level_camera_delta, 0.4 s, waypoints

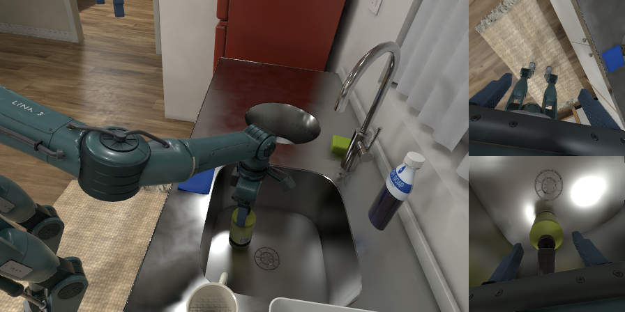R 87 567 496, 0 100 -1, -27 -1 -96, 81. L -285 197 787, 0 100 0, 63 0 -77, 110. Camera 1450, 6 63 78, 99 -10 0

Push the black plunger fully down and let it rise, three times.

R501443500500500500500 L500500500
